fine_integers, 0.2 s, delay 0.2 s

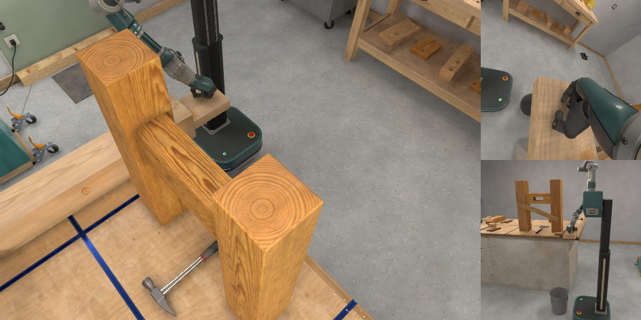R 272 -304 989, -2 -3 -100, 49 87 -4, 9, tips 18 30 107, 18 63 107, 7 43 74, -10 40 66, -22 39 60. Camera 1265 -947 2204, -44 37 -82, 66 75 -1
27245,-30408,98902,-7856,-30324,535,863,1761,2975,10659,1779,6347,10677,664,4329,7378,-1024,4038,6570,-2158,3927,5977

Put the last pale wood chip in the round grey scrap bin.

27134,-30493,98967,-7841,-30315,568,424,1762,3488,10665,1791,5996,10791,662,4336,7311,-1030,4042,6546,-2085,3927,5908
